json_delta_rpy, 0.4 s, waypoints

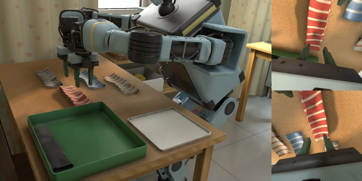R 524 -142 88, 0 1 -100, 100 4 0, 42. L 515 -14 88, 1 1 -100, -100 -5 -1, 44. Base. Camera 833 968 506, -46 -80 -40, -88 48 5

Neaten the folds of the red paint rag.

{"right": {"position": {"x": 7.4, "y": 0.0, "z": -49.0}}, "left": {"position": {"x": 7.0, "y": 0.5, "z": -49.0}, "grip": 0.37}, "base": {"forward": 0.0, "left": -0.2, "turn_left": 0.0}}
